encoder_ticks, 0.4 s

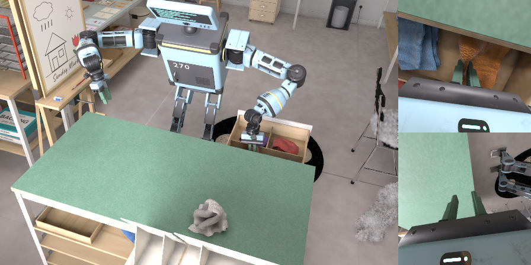R joints 117 69 -84 107 -77 85 -51, 474 -331 941, 0 27 -96, -100 2 1, 32. L joints 96 80 -101 118 51 -61 51, 412 441 731, 24 15 -96, 0 -99 -16, 10. Torso joints 386. Base. Camera 1880 535 2019, -75 -20 -63, -28 96 4
3375,2833,1097,3266,1172,3017,1472,32,3139,2955,901,3389,2629,1359,2631,10,386,0,0,2048

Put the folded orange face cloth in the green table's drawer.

3375,2833,1097,3266,1172,3017,1472,32,3106,2952,891,3324,2613,1417,2606,5,386,0,0,2048
